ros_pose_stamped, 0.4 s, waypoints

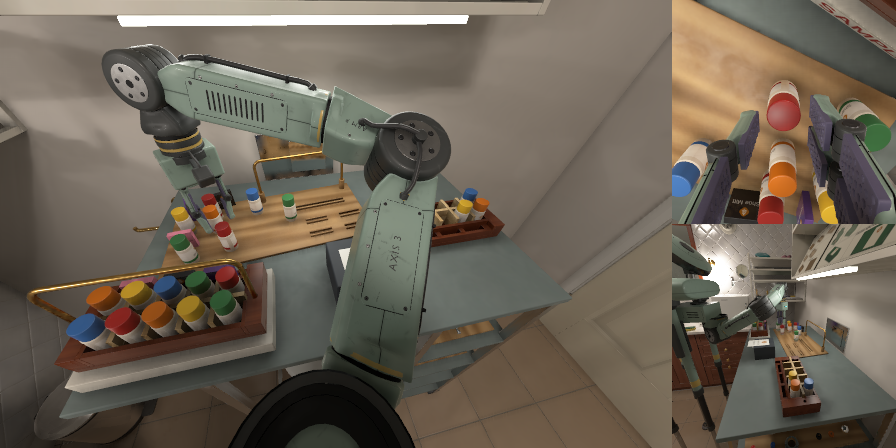R 624 190 112, 0 0 -100, -56 83 0, 39. Base. Head -8 43. Camera 238 -11 420, 72 -10 -68, -13 -99 0
pose: {position: {x: 0.6241, y: 0.1896, z: 0.1121}, orientation: {x: 0.292, y: -0.956, z: 0.001, w: 0.001}}
gripper: {position: 0.0391}
base: {forward: 0.0000, left: 0.0000, turn_left: 0.000}
head: {pan: -0.134, tilt: 0.752}

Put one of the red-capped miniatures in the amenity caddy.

pose: {position: {x: 0.6248, y: 0.1895, z: 0.0962}, orientation: {x: 0.293, y: -0.956, z: 0.000, w: 0.000}}
base: {forward: 0.0000, left: -0.0001, turn_left: 0.000}
